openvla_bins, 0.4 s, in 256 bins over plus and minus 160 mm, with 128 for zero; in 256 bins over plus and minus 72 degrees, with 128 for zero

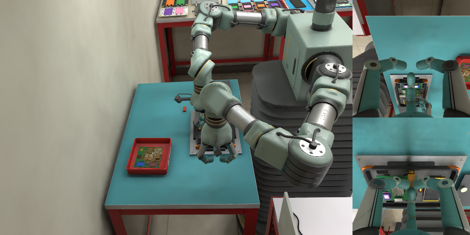R 106 20 1220, 9 78 62, 54 -56 63, 7, tips 0 -12 132, 11 6 132, -10 5 131. L 127 130 1003, 8 78 62, -89 34 -31, 22, tips 0 20 132, 16 -10 133, -16 -10 133. Base. Camera 825, -9 -78 -62

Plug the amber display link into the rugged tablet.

129 130 129 128 128 128 0 128 128 128 128 128 128 128 128 128 128 128 128 128 128 128 41 128 128 128 128 128 128 128 128 128 128 128 128
